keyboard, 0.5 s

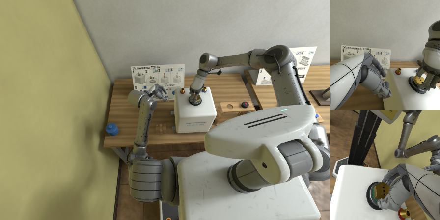R 180 790 604, 0 100 0, -56 0 -83, 48, tips 13 18 134, 26 82 136, 7 82 135, -11 47 60. L -8 745 582, 71 70 6, 12 -3 -99, 6, tips 17 -34 122, 19 -67 124, 7 -47 80, -11 -43 71. Base. Camera 1088, -2 84 54, 100 2 0

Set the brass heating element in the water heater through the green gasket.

R> w1 e57 x15 thumb 0 1 0
